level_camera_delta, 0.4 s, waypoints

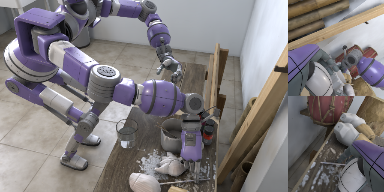R 184 709 491, 23 97 -7, -28 0 -96, 60, tips 15 -4 124, 15 98 126, 6 44 74, -10 40 66. L 93 581 866, -50 0 -87, -87 0 50, 50, tips 15 -14 124, 21 -79 125, 4 -79 125, -12 -79 121. Camera 942, 0 63 78, 100 0 0

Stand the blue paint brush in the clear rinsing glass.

R499497494501494504485t500511496i500488494m500500500r500500499 L500500500500500500501t500500500i500501500m500501500r500500500
